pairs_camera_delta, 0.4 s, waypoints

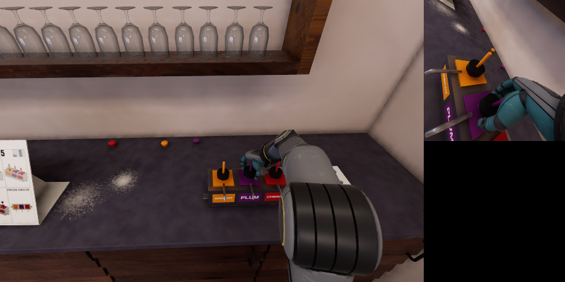R 136 109 690, 1 79 61, -56 -50 66, 49, tips 13 8 104, 18 70 105, 3 70 105. Base. Camera 661, 0 -78 -63

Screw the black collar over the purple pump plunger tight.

position x=+0 y=-3 z=+0 rotation rx=+1.0 ry=-47.2 rz=-36.9 grip=+1 thumb thumb_x=+0 thumb_y=+0 thumb_z=+0 | base forward=+0 left=+0 turn_left=+0.0
